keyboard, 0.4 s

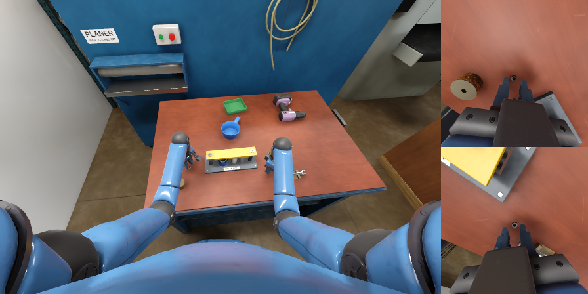R 268 801 410, 0 100 0, 62 1 78, 25. L -180 801 441, 0 100 -1, 63 0 78, 25. Base. Head 0 55. Camera 845, 0 82 57, 100 0 0

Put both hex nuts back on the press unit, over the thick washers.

R> f3 L> f3 q1
